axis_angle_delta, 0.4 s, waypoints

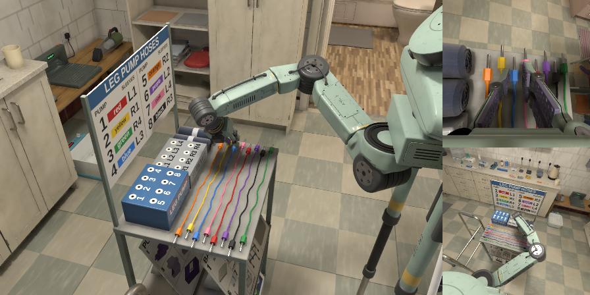R 674 -232 47, -27 -55 -79, -96 8 27, 21. Camera 479 859 858, 17 -78 -60, -98 -20 -1

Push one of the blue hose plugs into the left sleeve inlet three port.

position: -0.3 0.1 -2.0
